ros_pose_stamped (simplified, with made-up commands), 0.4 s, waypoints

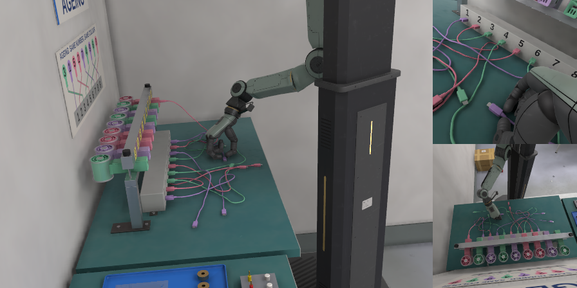R 279 250 -3, -27 3 -96, 26 97 -4, 3, tips 23 40 128, 24 72 130, 8 53 89, -13 49 80. Base. Camera -1086 1090 713, 80 -47 -38, -53 -84 -7
pose: {position: {x: 0.2790, y: 0.2499, z: -0.0029}, orientation: {x: -0.131, y: -0.982, z: 0.001, w: 0.139}}
gripper: {position: 0.0033}
thumb: {thumb_x: 0.0227, thumb_y: 0.0401, thumb_z: 0.1285}
index: {index_x: 0.0243, index_y: 0.0725, index_z: 0.1300}
middle: {middle_x: 0.0082, middle_y: 0.0526, middle_z: 0.0890}
ring: {ring_x: -0.0134, ring_y: 0.0485, ring_z: 0.0798}
base: {forward: 0.0000, left: 0.0000, turn_left: 0.000}

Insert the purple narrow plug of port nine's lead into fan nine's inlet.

pose: {position: {x: 0.2782, y: 0.2497, z: -0.0046}, orientation: {x: -0.131, y: -0.982, z: 0.002, w: 0.139}}
gripper: {position: 0.0000}
thumb: {thumb_x: 0.0222, thumb_y: 0.0452, thumb_z: 0.1285}
index: {index_x: 0.0244, index_y: 0.0671, index_z: 0.1307}
middle: {middle_x: 0.0082, middle_y: 0.0531, middle_z: 0.0883}
ring: {ring_x: -0.0134, ring_y: 0.0485, ring_z: 0.0792}
base: {forward: 0.0001, left: 0.0000, turn_left: 0.000}
